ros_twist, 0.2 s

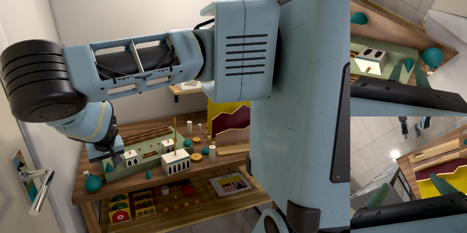R 341 -132 279, 0 0 -100, 0 100 0, 110. L 195 604 57, 32 14 -94, -38 92 0, 33. Base. Camera -433 388 513, 91 -4 -41, -7 -100 -5

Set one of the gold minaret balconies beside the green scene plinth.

right_twist: {linear: {x: 0.000, y: 0.000, z: 0.000}, angular: {x: 0.00, y: 0.00, z: 0.00}}
right_gripper: {position: 0.110}
left_twist: {linear: {x: 0.001, y: 0.001, z: 0.175}, angular: {x: 0.00, y: 0.00, z: 0.00}}
left_gripper: {position: 0.033}
cmd_vel: {linear: {x: 0.000, y: 0.000}, angular: {z: 0.00}}
